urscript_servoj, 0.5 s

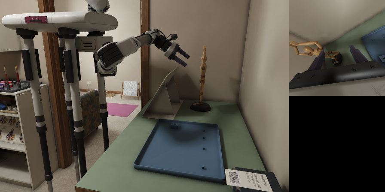R joints 67 103 -60 139 71 -76 -84, 685 71 342, 80 17 -58, -8 -92 -38, 80. Torso joints 669. Base. Camera 781 -1124 477, -26 92 -28, 96 27 -1
servoj([1.1636, 1.7946, -1.0421, 2.4218, 1.2449, -1.3309, -1.4641])
rq_move(70)
set_torso([0.669])
set_base([0.000, 0.000, 0.0000])

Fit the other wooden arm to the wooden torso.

halt
